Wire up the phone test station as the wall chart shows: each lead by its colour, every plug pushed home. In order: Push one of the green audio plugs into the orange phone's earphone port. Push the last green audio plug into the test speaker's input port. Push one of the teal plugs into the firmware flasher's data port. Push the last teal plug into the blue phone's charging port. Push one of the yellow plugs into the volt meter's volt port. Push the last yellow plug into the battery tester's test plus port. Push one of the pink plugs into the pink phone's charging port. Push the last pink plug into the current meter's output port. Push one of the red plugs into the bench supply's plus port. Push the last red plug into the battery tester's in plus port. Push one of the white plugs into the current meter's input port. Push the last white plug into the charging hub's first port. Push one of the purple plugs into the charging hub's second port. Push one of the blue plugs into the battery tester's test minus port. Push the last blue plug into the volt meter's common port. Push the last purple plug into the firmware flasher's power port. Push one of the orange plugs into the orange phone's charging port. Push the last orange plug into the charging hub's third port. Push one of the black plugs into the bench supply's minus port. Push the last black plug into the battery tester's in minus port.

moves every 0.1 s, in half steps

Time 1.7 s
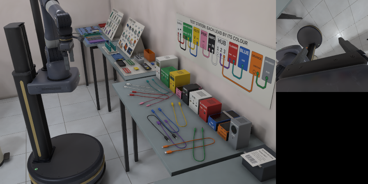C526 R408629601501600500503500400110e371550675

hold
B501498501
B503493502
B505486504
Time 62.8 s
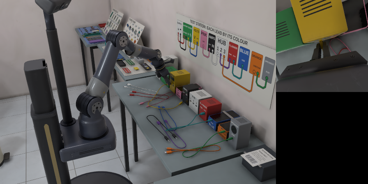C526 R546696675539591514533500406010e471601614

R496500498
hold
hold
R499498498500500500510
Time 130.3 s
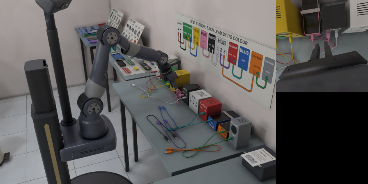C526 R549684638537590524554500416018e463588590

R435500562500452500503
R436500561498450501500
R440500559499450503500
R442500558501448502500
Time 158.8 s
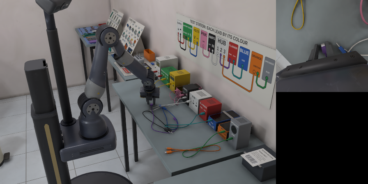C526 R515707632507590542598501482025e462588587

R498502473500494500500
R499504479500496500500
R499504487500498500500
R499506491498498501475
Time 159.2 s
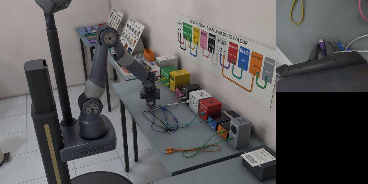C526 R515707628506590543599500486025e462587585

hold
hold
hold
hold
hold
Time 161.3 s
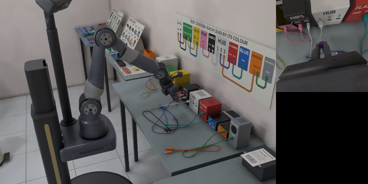C526 R552690606541588522546501411015e461587580

R570518481501528497500
R568528492501514497500
R549526501
R528518504
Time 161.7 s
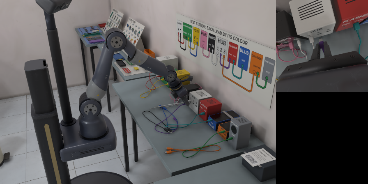C526 R566695603545588517533501406015e473592582

R509508504
R501502502
hold
hold
R503498501
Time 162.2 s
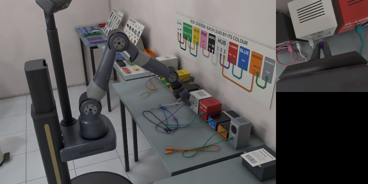C526 R567696604545588517534501406015e474592582

R509496504500502500500
R515498505
R517498506
R521500508503500493500
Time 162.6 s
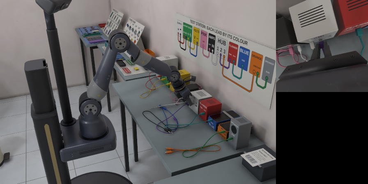C526 R570696605545588516533501405015e476593583

R527500510503500489500
R524500509499500498500
R516496504496500509500
R515498505499500503500
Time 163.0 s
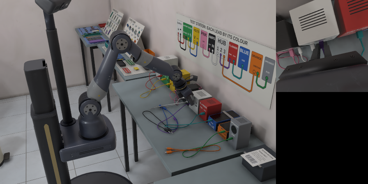C526 R571696606543589515533500406015e478595584

R515500505504500491500
hold
hold
hold
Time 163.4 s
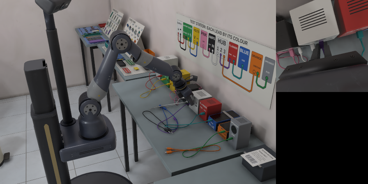C526 R571696606545588516533501406015e478594583

R505498501
R497500499
R496500498
hold
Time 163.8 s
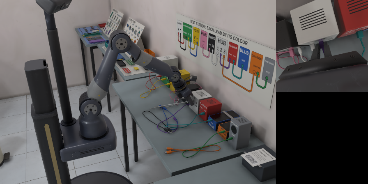C526 R571696606547587517533501406015e477594583

R497498499
hold
R497498499500500500510
R497498499500500500507
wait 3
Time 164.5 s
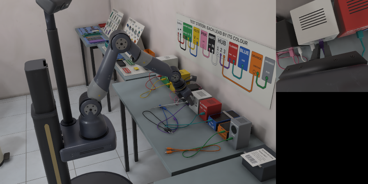C526 R571696606546587516533500405019e477594583

hold
R499496498
R496482498
R491466493500498500500
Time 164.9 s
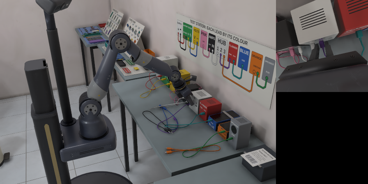C526 R571695605546587517533501406022e476593583

R477448486500492500500
R464442475500482500500
R459460471499460503500
R463482469498442504500
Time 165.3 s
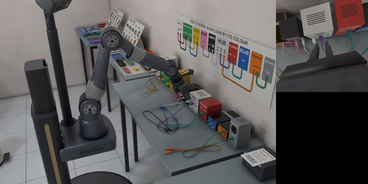C526 R564684601543587523548500412022e467589579

R467496473498434504500
R468498475498430504500
R470500474498428504500
R470500474498430504500
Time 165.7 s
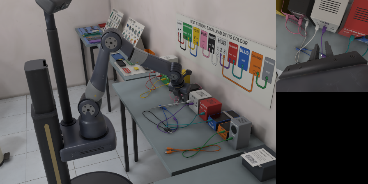C526 R558684595524589539585500447022e469590574

R469502476497430502500
R469502476497432502500
R467506473497430502500
R468512470496436500500
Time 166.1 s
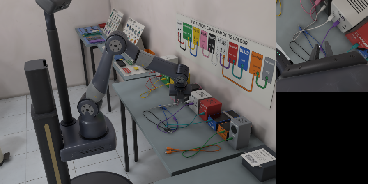C526 R551684590501590544600501497022e475592571

R470534474497456499500
R473552479498476501500
R483550487
R495534496
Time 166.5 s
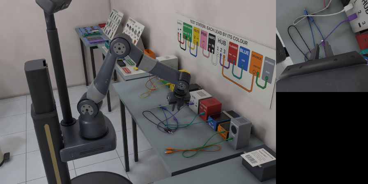C526 R546693585491590542598501519022e479595569

R497516499
R498504501
hold
hold
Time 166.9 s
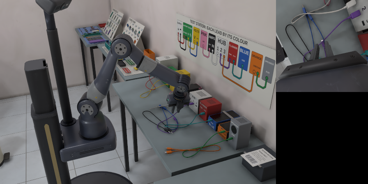C526 R546696585491591542598501519022e480595569

R499482498
R498462504
R488446526
R474442553500498500500
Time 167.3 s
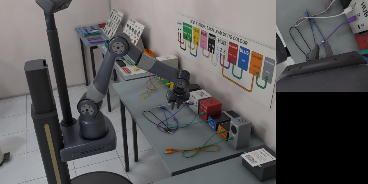C526 R545689588491591542598501519022e476593571

R461462579500496500500
R454486598500494500500
R449500605
R450506600502496499500
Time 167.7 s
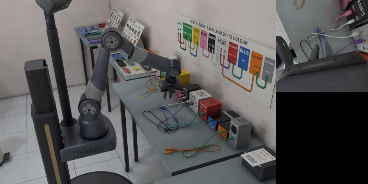C526 R535684608490591541598501522022e467589578

R460528582
R471548557
R484548528
R495532508
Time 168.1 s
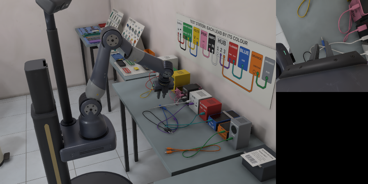C526 R529692621490591541597501523022e467589582

R500516500500498500500
hold
hold
hold
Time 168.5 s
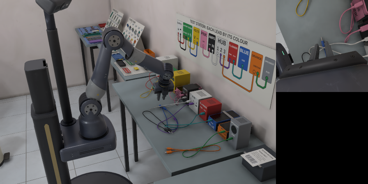C526 R529694621489591541597501524022e469590583

R498512504
R496526512
R492534521
R489538525
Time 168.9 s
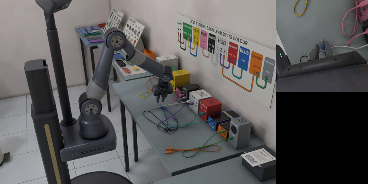C526 R528700625489591541597501524022e471591584

R493538516
R496536505
R499526498
R499514498502500499500
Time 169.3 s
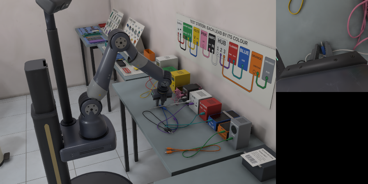C526 R527707626489591541597501524022e475593586

R500506500
hold
hold
R499502498500500500478
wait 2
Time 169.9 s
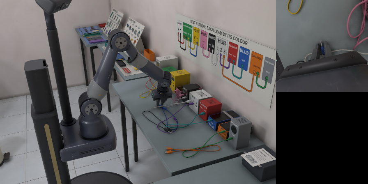C526 R528707626490590542597500524012e476593586

hold
R497502499
hold
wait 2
R493498509
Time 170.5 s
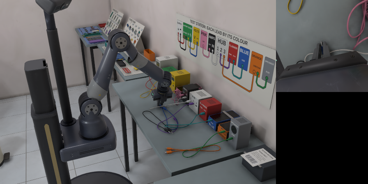C526 R528707626490590542597500524010e476593586

R491494520
R490492534
R490496541
R491502536
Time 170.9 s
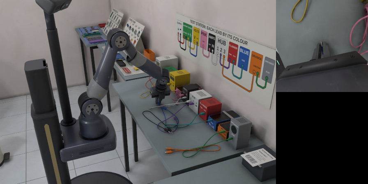C526 R525707634489591541597500524010e474593589

R495504519500500500510
R498502508500500500509
hold
hold
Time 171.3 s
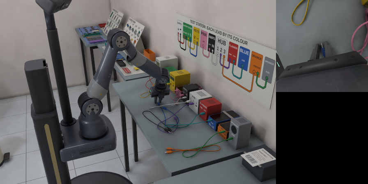C526 R525707636489591541597501524019e475594591

hold
hold
hold
R500500488500500500503
R503500477500502500500
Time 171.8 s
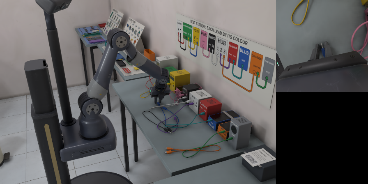C526 R525707635489591541597500524019e475594590

R506502471
R506502471501504502500
R503504477
R502504485
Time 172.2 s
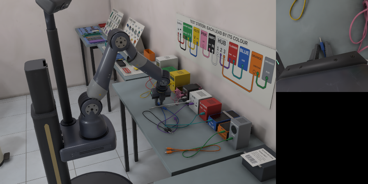C526 R526707630490590542598501522022e475593588

hold
hold
R500506496497500499478
hold
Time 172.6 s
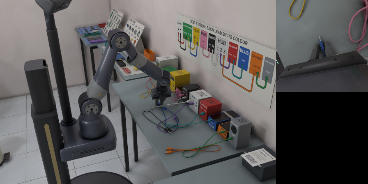C526 R527707630490590542598500522016e475593588

hold
hold
hold
hold
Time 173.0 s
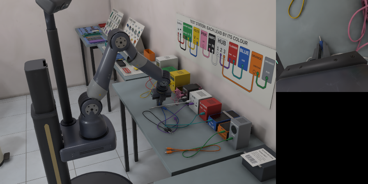C526 R527707629491590542598500522010e475593587

R496490498
R496472498
R499442498
R500422504500502500500
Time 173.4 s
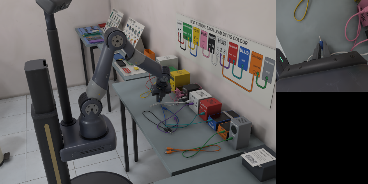C526 R526698629490591541598501522010e471591586

R502432527500514500500
R501456553500526500500
R502476566502538499500
R501492564502544499500
